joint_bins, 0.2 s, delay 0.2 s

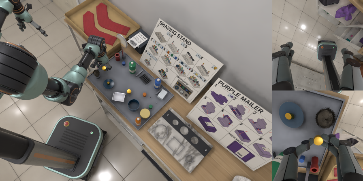R joints 9 -5 74 -5 -83 -77, 463 -204 54, 0 0 -100, 20 98 0, 17, tips 0 -17 144, 12 17 146, -12 16 146. L joints 14 -1 92 -1 -106 90, 492 231 188, 0 0 -100, 0 -100 0, 126, tips 0 75 145, 12 -74 147, -12 -74 147. Torso joints 918. Base. Camera -39 -587 1032, 39 14 -91, 33 -95 0

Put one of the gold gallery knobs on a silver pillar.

116 155 152 156 116 108 5 128 128 128 128 128 128 128 128 128 128 128 128 128 128 128 255 128 128 128 128 128 128 128 128 128 128 128 128 128
